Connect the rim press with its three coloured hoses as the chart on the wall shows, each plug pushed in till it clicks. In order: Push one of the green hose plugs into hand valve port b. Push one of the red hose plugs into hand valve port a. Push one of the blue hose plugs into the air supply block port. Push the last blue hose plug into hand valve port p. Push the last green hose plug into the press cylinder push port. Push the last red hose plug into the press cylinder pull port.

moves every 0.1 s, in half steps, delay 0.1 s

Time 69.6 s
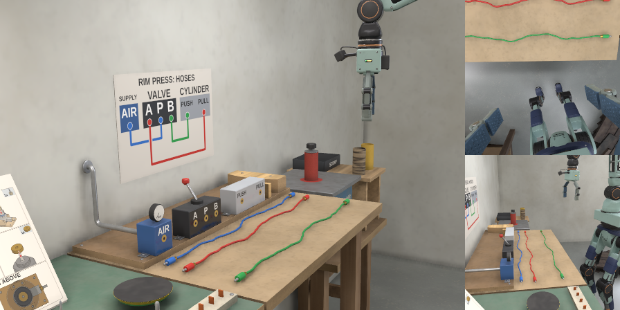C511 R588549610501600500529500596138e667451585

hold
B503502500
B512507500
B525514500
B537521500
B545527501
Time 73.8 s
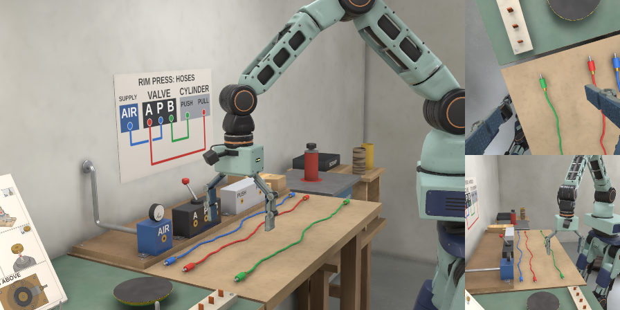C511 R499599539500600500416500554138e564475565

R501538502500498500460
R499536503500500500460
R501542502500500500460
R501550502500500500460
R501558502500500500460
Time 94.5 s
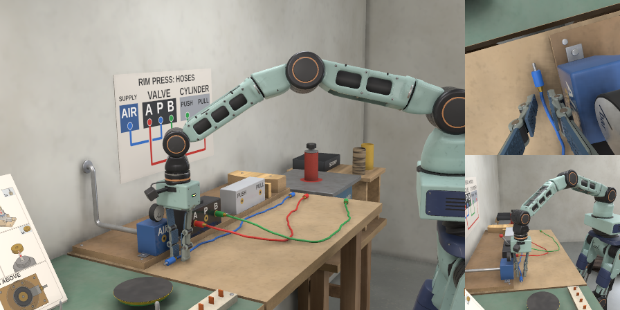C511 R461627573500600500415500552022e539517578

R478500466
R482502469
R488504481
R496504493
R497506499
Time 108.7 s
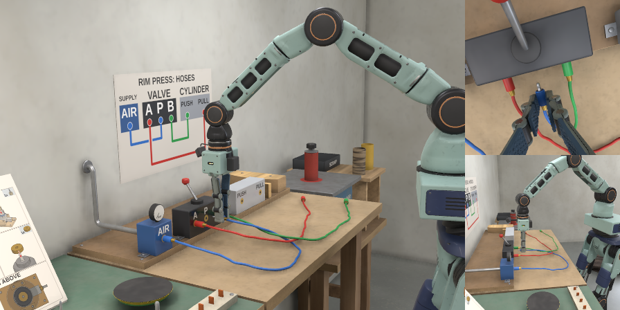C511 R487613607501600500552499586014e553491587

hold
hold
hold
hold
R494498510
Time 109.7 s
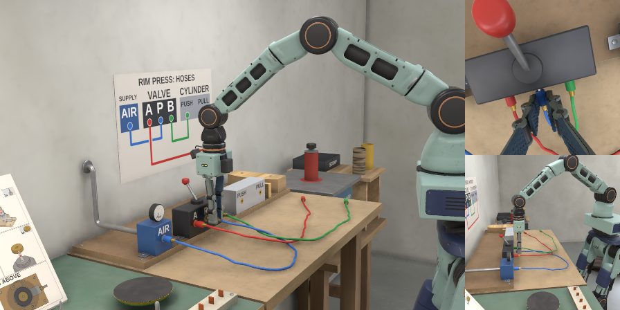C511 R482616611500600500552500585014e551495589

R492500506
hold
hold
R483500511502500504500
R472500516505500506500
R466500522506500508500
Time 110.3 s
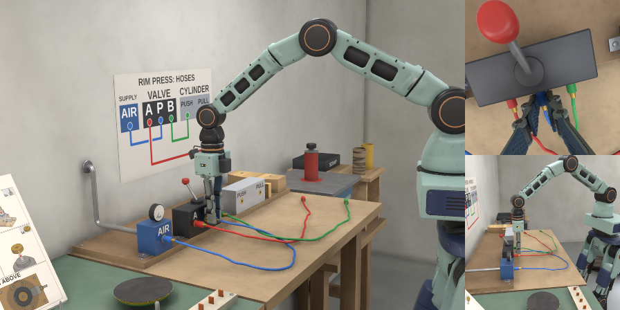C511 R482615611501600499552500585014e550496589

R463500523505500511500
R457500526
R455500527
R469500518504500507500
R485500510503500505500
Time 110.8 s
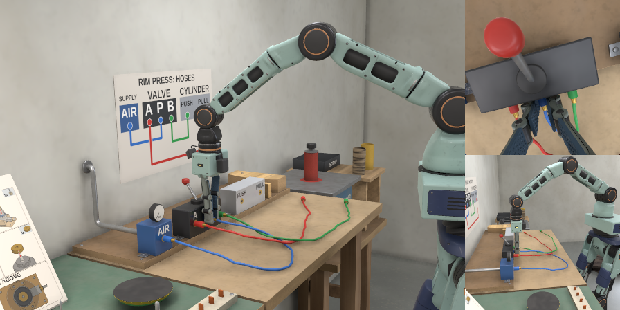C511 R480616612501600500552500585014e549499590

R495500503502500504500
R502500499501500502500
R504500498
hold
hold
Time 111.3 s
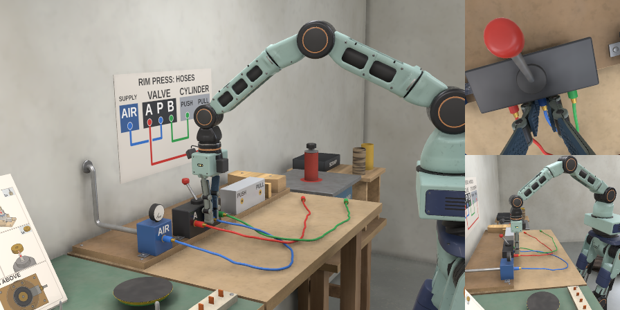C511 R480616612500600500552500585014e550497589

R504500498500500500520
hold
hold
R500498500
hold
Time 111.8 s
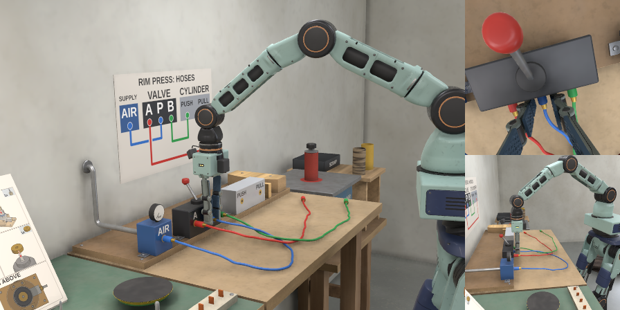C511 R480616612500600500552500585034e550497589

hold
hold
hold
R505472497
R515442499500502500500
R543430514500512500500
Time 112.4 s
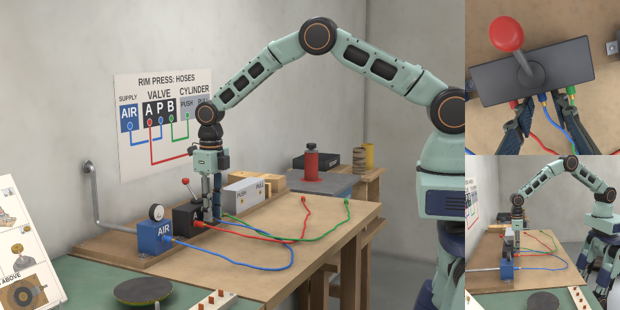C511 R481611611500600500552500585034e551495589

R569442535500522500500
R587470557500528500500
R594496567499530498500
R597508572499530498500
R596508570499530498500
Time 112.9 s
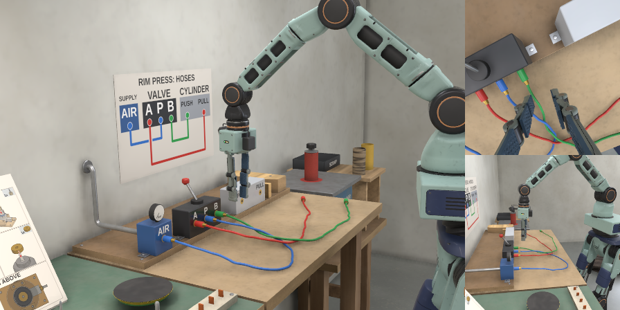C511 R502602624500600500570500572034e563480591

R598508569500532500500
R596508570500532500500
R597508572499530498500
R596508570499530498500
R596508570500532500500
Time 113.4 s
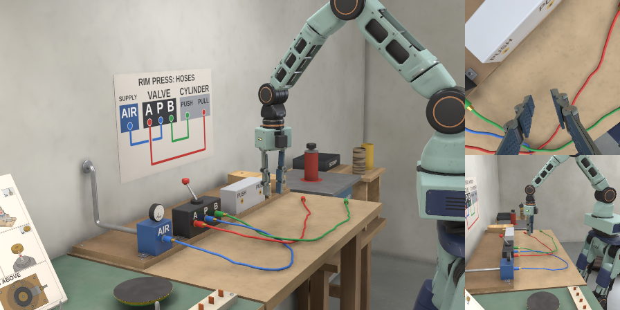C511 R528604643499600500587501549034e573474599

R598508569500532500500
R599508571501530497500
R596508570501530497500
R595508568500530500500
R599508571500532500500
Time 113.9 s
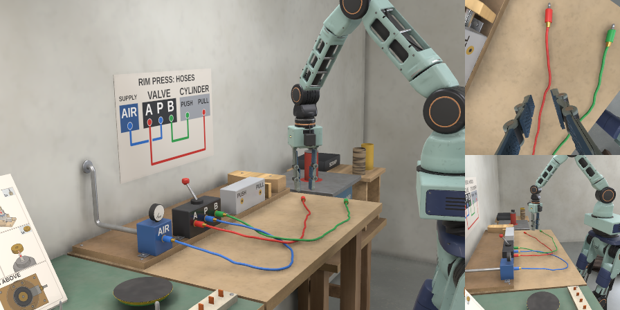C511 R554607662500600500598500521034e582472608

R597506572500530500500
R596508570502530499500
R596508570501530497500
R594508567499530498500
R578506557500522500500
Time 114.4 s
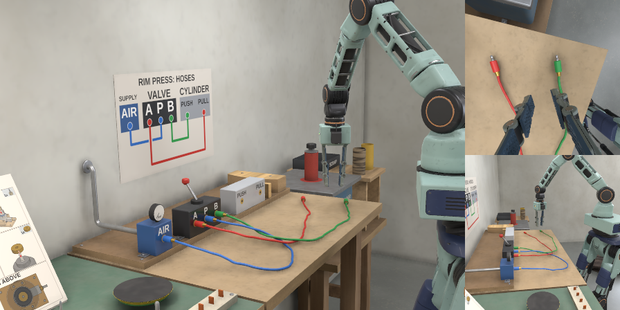C511 R577609680500600500600500495034e590475620

R560504543502512499500
R529502521502504499500
R508500507
R500500500
hold
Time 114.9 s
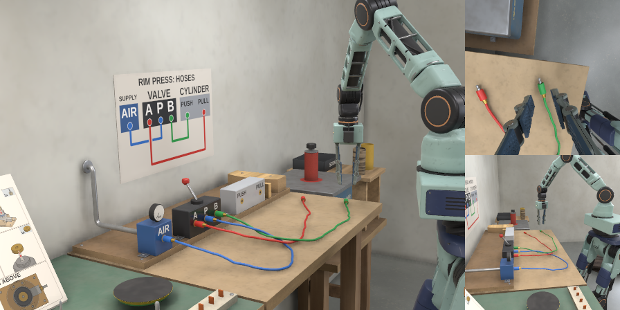C511 R590610689500600500599500484034e595478627

R499506498
R496540497
R496576496
R496582496
R499566498
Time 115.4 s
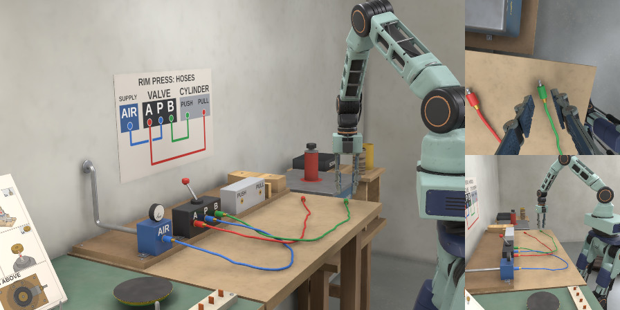C511 R590620689500600500599500484034e594483630

R500538500
R500520500
R501508502
hold
R501508502500500500490
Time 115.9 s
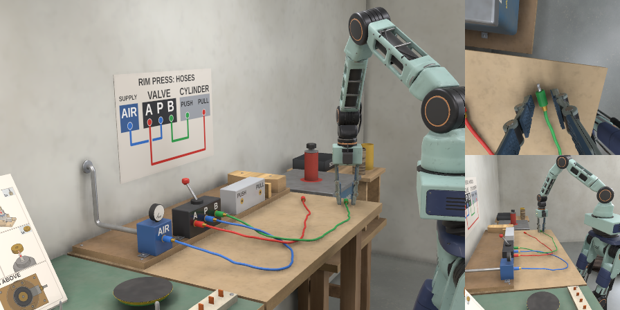C511 R589627688500600500599500484034e593488634

R501508502502500499490
R500508500502500499490
R500508500500500500475
hold
hold
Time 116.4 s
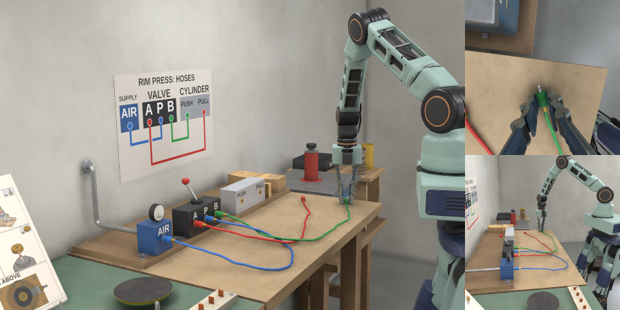C511 R589627689500600500599500484015e593488634

R500506500
hold
hold
hold
hold
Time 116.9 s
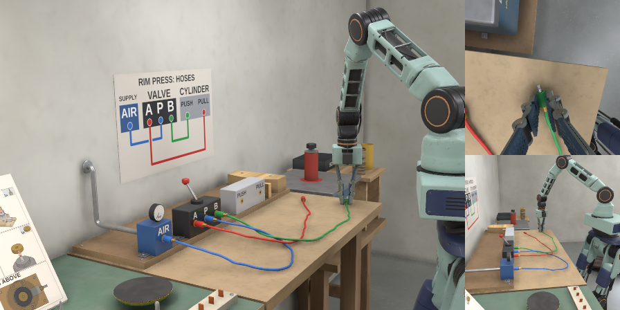C511 R589627689500600500599500484014e593488634

hold
R497484499
R487460497500496500500
R462432492500482500500
R434422484500466500500
R412436473500456500500
R400458459499452498500
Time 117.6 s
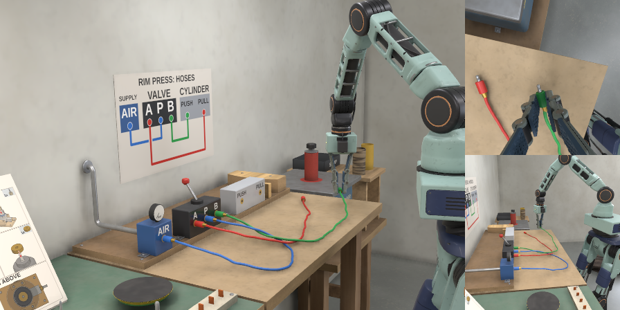C511 R582615687500600500600500497014e591481627

R399474446499450498500
R399482439500450500500
R402488435500452500500
R401494433498452501500
R403496433498452501500
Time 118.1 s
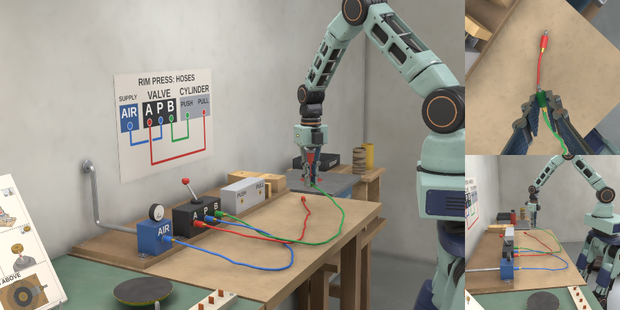C511 R555607672501600501591499542014e584476616

R403496433499450503500
R401498433501452502500
R399504439500454500500
R398518449500462500500
R401532463498472501500
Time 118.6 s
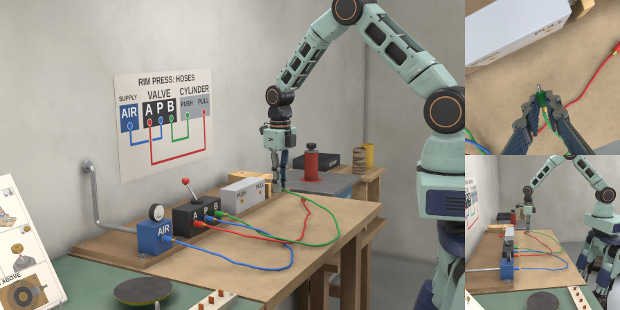C511 R529607654500600500563500578014e575478609

R420540484
R445540501501496502500
R474526506
R493508504
hold
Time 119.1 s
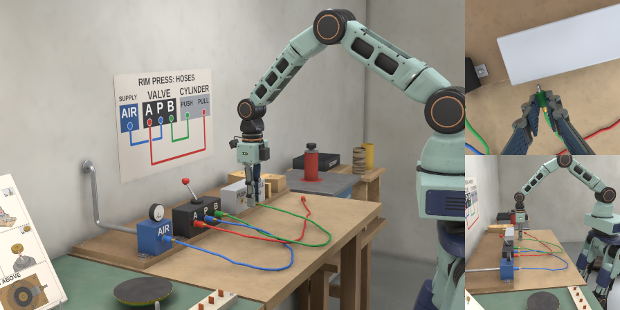C511 R510616650500600500552500586014e564489610

hold
hold
hold
R494498510
R488498520
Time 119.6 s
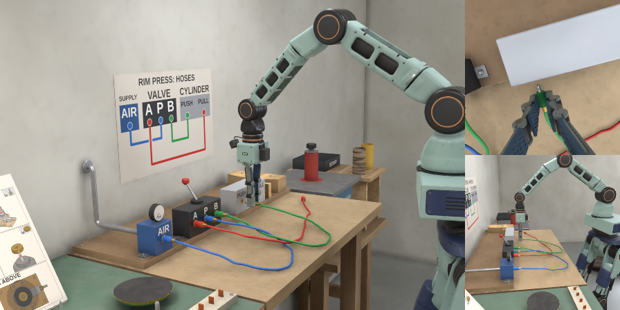C511 R510616650500600500552500585014e564489610

R487500518
R488500511
R488500506
R489500505
hold
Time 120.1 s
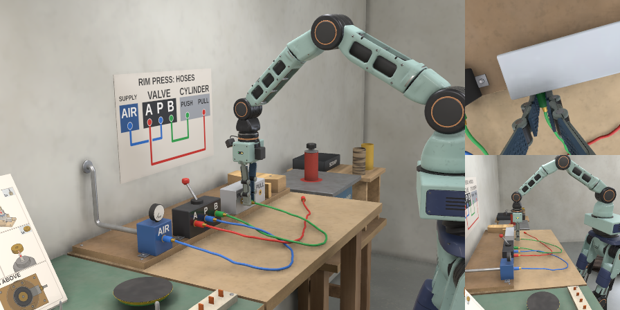C511 R507615654500600500552500585014e563492611

hold
hold
R483500511502500504500
R474500515504500507500
R468500521506500508500
R463500523506500508500
